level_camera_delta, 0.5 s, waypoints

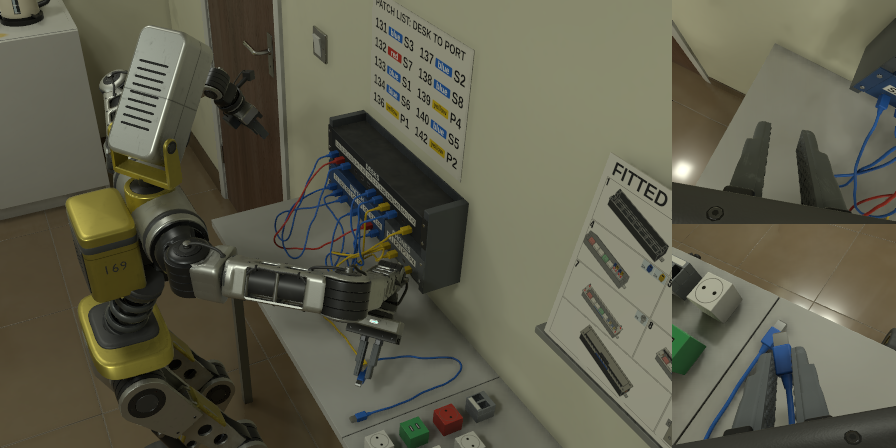R 53 1168 1128, -27 71 -65, -93 0 38, 14. L -204 939 1768, 44 82 37, 64 0 -77, 23. Base. Camera 1245, 0 57 82, 100 0 0

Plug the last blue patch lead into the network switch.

R480461572513438499486 L500500500 B500500500
